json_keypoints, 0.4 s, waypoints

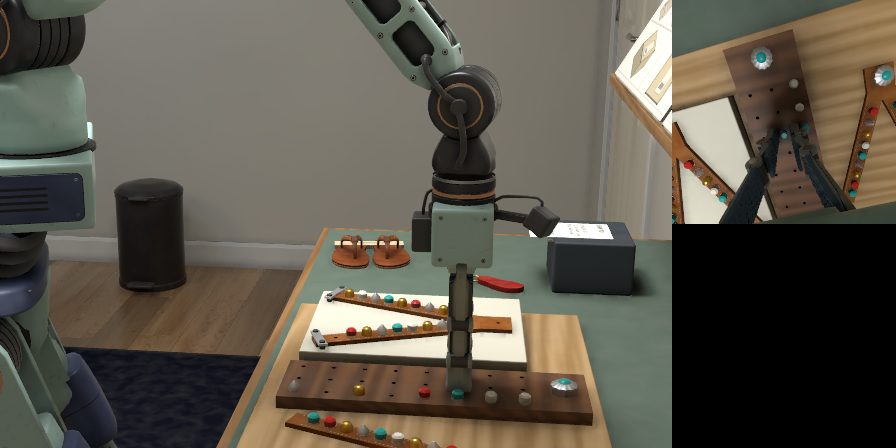R 467 -343 49, 1 -1 -100, -33 -94 1, 20. Base. Camera 119 -1340 498, 20 94 -27, 98 -21 0
{"arm": {"points": [466.3, -341.9, 168.6, 473.6, -324.4, 48.4, 460.4, -362.1, 48.7]}, "base": [0.0, 0.0, 0.000]}

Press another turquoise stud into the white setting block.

{"arm": {"points": [466.2, -341.9, 168.4, 470.3, -333.8, 48.3, 463.7, -352.6, 48.5]}, "base": [0.0, 0.1, 0.000]}
